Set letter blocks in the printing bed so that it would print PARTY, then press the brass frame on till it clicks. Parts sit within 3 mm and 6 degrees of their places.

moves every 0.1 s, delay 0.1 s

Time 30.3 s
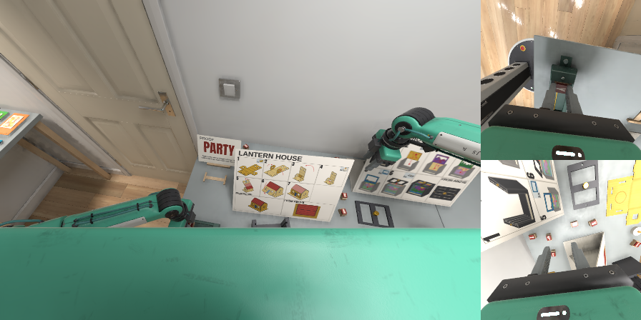C558 R619648343500600500477500403042e657561263 L449692294509599493520505598021e361614261 E500558

R489517538505500499500
R486525540506500499500
R486532538507500498500
R491539533507500498500 L500500499
R499543528507500498500
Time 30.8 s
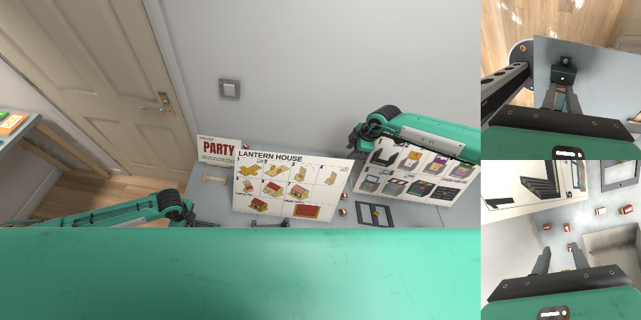C558 R613661362502600509477509403042e650568279 L449692293510599493520505598021e361614261 E500558

R509542521e484518521
R516539514
R518530508
R514521503
R508509501
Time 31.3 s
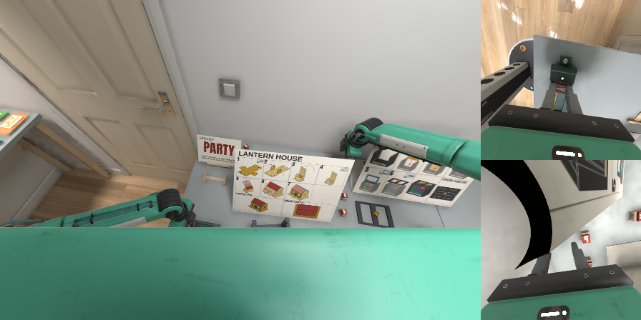C558 R620681371504599513477514404042e643578288 L450692293509599492520506598021e361614261 E500558

R502502499501500500500
hold
hold
R500511504500500497496
R500523509499500494500
